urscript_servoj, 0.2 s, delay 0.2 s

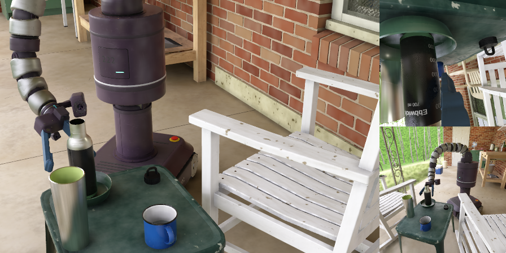R joints 26 29 -10 20 100 21 -165, 637 166 538, 35 83 -44, -92 39 -1, 116. Torso joints 5. Camera 1765 875 1233, -85 -30 -42, -33 95 -1
servoj([0.4595, 0.5075, -0.1756, 0.3430, 1.7435, 0.3600, -2.8836])
rq_move(0)
set_torso([0.005])

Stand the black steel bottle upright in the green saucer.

servoj([0.5262, 0.4349, -0.1735, 0.3935, 1.6225, 0.3577, -2.8462])
